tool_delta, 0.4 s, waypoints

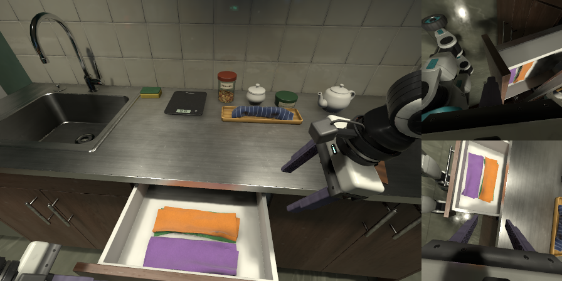R 178 347 254, -24 94 26, 9 -24 97, 80. L -233 516 113, 70 70 12, 8 -24 97, 0. Base. Head 5 40. Camera 1361, 0 64 77, 100 0 0

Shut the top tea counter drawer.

R499500500 L504520505497506502501 E500500
